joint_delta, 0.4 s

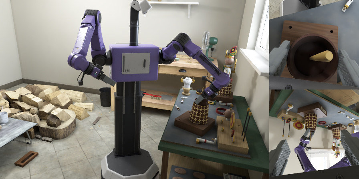R joints 162 6 -20 113 -164 100 0, 416 -217 380, -9 80 -60, -96 -22 -14, 94. L joints 123 -7 -42 97 66 -98 7, 373 389 211, -49 -30 -82, -51 86 -1, 86. Torso joints 770. Base. Camera 1547 -351 750, -91 22 -34, 23 97 3

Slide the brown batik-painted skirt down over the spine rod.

R500500500499500500500500 L497501502500500503498508 B500500500
